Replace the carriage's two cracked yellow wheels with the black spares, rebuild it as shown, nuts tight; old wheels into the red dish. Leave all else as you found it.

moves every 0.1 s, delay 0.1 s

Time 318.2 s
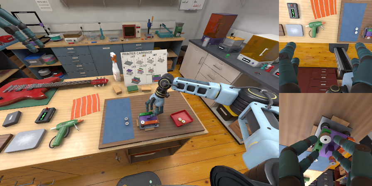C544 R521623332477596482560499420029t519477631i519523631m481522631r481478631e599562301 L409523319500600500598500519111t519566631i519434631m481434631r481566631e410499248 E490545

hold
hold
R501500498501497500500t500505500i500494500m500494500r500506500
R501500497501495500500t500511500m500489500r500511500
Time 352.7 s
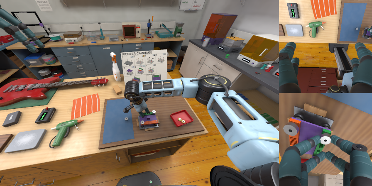C544 R508623332527596512460500592015t519485630i519516631m481506627r481494627e568558313 L409523319500600500598500519111t519566631i519434631m481434631r481566631e410500248 E490545

R501500491500575500500
R499500491501575500500
R497500492501575500500e503507499
R496499493500575500500
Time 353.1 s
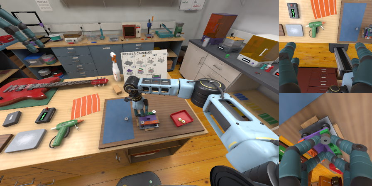C544 R508623329526596488542500591015t518485630i519516631m481506627r481494627e566562313 L409523319500600500598500519111t519566631i519434631m481434631r481566631e410499248 E490545

R495499494500575500500
R494500496500575500500
R493500497500574500500
R493500499500575500500
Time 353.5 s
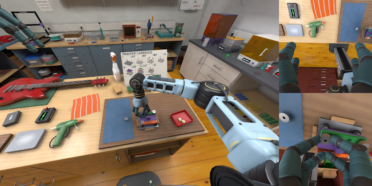C544 R505623327506596472598500518015t518485630i519516631m481506627r481494627e572565312 L409523319500600500598500519111t519566631i519434631m481434631r481566631e410500249 E490545

R493499501500575501500
R494499502500575501500
R494499504500575501500
R496500505500575501500
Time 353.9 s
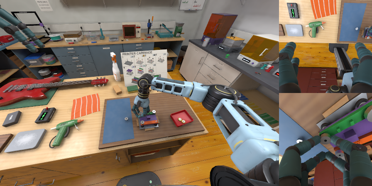C544 R502623327483596478578500438015t518485630i519516631m481506627r481494627e581567309 L409523319500600500598500519111t519566631i519434631m481434631r481566631e410500249 E490545

R497500506500575501500
R498499507500574501500
R500499507500574501500
R502499507500575501500
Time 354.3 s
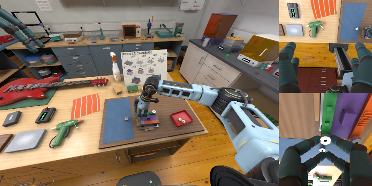C544 R500623330472596499506500400015t518485630i519516631m481506627r481494627e588567306 L409523319500600500598500519111t519566631i519434631m481434631r481566631e410500249 E490545

R503499507500575501500
R505499506501575501500
R506499505501571501500e487502505
R505499503501551501500e489502504
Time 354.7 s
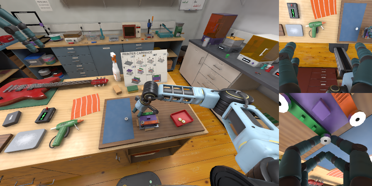C544 R501623333480596520429500429015t518485630i519516631m481506627r481494627e587568306 L409523319500600500598500519111t519566631i519434631m481434631r481566631e410499248 E490545

R503499501501529501500
hold
hold
hold
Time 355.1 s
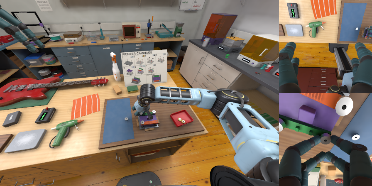C544 R502623334485595526414500449015t518485630i519516631m481506627r481494627e586569307 L409523319500600500598500519111t519566631i519434631m481434631r481566631e410500248 E490545

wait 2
R500499499500498500500t500506498i500489496m500494497r500506497
R500498498500492500500t500501500i500501500m500499500r500499500
R498496497500472499500t500498500i500502500m500502500r500498500
R497495495500451499500t500496500i500504500m500504500r500496500
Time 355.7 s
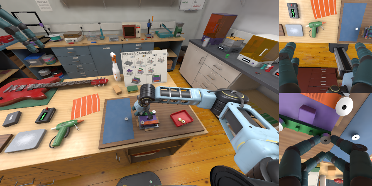C544 R502623334484596525415500447016t518484631i519517631m481506628r481493628e586569307 L409523319500600500598500519111t519566631i519434631m481434631r481566631e410500248 E490545

R496494493500434500500t500494500i500506500m500510501r500491501
R497495492500427500500t500494500m500512502r500489502
R498496492500424501500t500497500i500502500m500511502r500490502
R500497492500423501500m500507502r500493502
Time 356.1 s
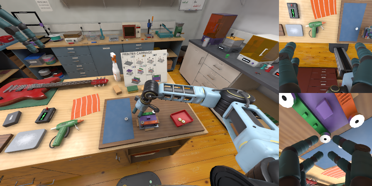C544 R500622332474596511463501407028t519478631i519522631m481514629r481486629e589567306 L409523319500600500598500519111t519566631i519434631m481434631r481566631e409500248 E490545

R501498491500423501500m500504501
R503499491500423500500m500503501r500497501
R505499491500423500500
R506499493500423500500
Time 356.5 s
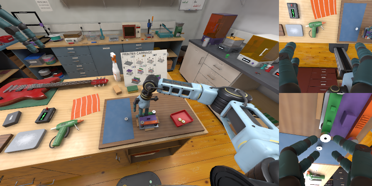C544 R501622328477596484557500418029t519477631i519522631m481522631r481479631e583567308 L409523319500600500598500519111t519566631i519434631m481434631r481566631e409500248 E490545

R507499494499423500500
R508499496499423500500
R509499498500423500500
R509499500500423500500
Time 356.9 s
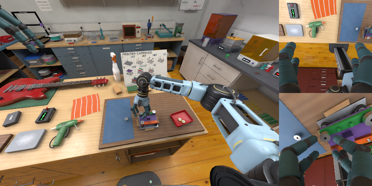C544 R503622327495596472598500480029t519477631i519522631m481522631r481478631e576566310 L409523319500600500598500519111t519566631i519434631m481434631r481566631e409500248 E490545

R509501501500423500500
R508502503500423500500
R507504505500423499500
R505504506500427499500
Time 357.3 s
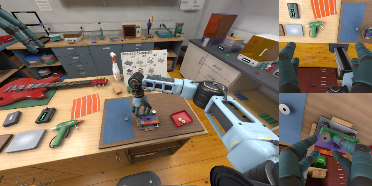C544 R507622328520596480571500570029t519477631i519522631m481523631r481478631e567563312 L409523319500600500598500519111t519566631i519434631m481434631r481566631e410500248 E490545

R504503504500447499500
hold
hold
hold
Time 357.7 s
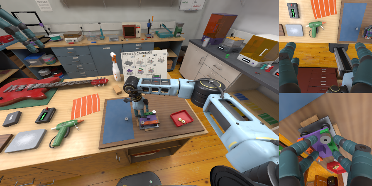C544 R508623329529596493524500597029t519477631i519522631m481523631r481478631e566562313 L409523319500600500598500519111t519566631i519434631m481434631r481566631e410500248 E490545

R501499500500499500500
hold
hold
hold
R501500499500498501500t500511500i500489500m500489500r500511500
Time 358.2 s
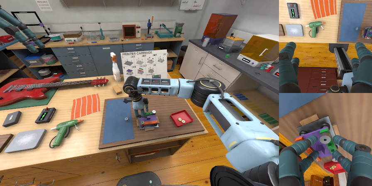C544 R508623330529595494521500598029t519477631i519522631m481523631r481478631e566561313 L409523319500600500598500519111t519566631i519434631m481434631r481566631e410500248 E490545

R501500500500497501500
R501500500500497501500t500503499i500494498m500494498r500506498
R501499500500498500500t500512494i500480490m500481491r500518491
Rt500524487i500465477m500468479r500532479
